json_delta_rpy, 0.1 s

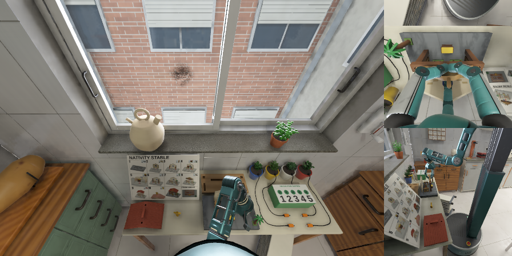R 423 -54 147, 4 6 -100, 8 100 6, 6, tips 0 -6 151, 6 3 150, -19 11 152. Base. Head 25 43. Camera 105 35 949, 66 31 -68, 42 -91 0

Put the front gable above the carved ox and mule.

{"arm": {"grip": 0.15, "thumb": {"thumb_x": 0.0, "thumb_y": -1.4, "thumb_z": 0.7}, "index": {"index_x": 1.1, "index_y": 0.5, "index_z": 0.5}, "middle": {"middle_x": -1.2, "middle_y": 0.5, "middle_z": 1.2}}}
